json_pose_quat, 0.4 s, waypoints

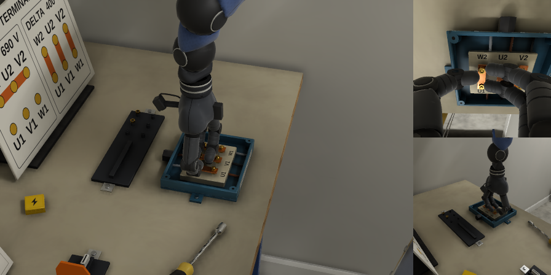R 663 -145 835, -5 -3 -100, 40 -92 0, 7, tips 0 -16 158, 15 14 161, -15 14 160. Base. Camera -25 680 1718, 50 -62 -60, -77 -64 2
{"arm": {"position": [0.663, -0.145, 0.835], "rotation": [0.008, 0.978, 0.205, -0.025], "gripper": 0.007, "thumb": [0.000, -0.016, 0.158], "index": [0.015, 0.014, 0.161], "middle": [-0.015, 0.014, 0.160]}, "base": [0.000, 0.000, 0.000]}

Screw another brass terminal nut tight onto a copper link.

{"arm": {"position": [0.664, -0.146, 0.834], "rotation": [0.009, 0.948, 0.319, -0.024], "index": [0.015, 0.014, 0.160], "middle": [-0.015, 0.014, 0.159]}}
